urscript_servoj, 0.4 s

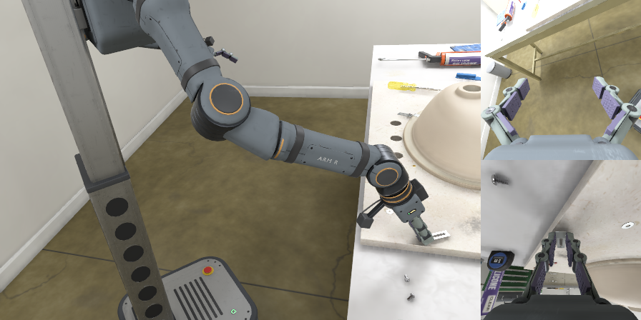R joints -3 45 59 54 -37 -8, 448 -598 48, 46 -16 -87, 31 95 0, 17. L joints -34 47 114 67 -21 119, 441 268 180, 72 -40 -57, -67 -63 -39, 106. Torso joints 887. Camera -148 -1025 694, 34 77 -53, 88 -47 -11
servoj([-0.0539, 0.7832, 1.0304, 0.9487, -0.6413, -0.1331]) # right
rq_move(214) # right
servoj([-0.5896, 0.8207, 1.9813, 1.1680, -0.3658, 2.0697]) # left
rq_move(0) # left
set_torso([0.887])

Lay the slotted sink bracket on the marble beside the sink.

servoj([0.0317, 0.7864, 1.0614, 1.0872, -0.7820, -0.4977]) # right
rq_move(255) # right
servoj([-0.5879, 0.8192, 1.9801, 1.1688, -0.3680, 2.0681]) # left
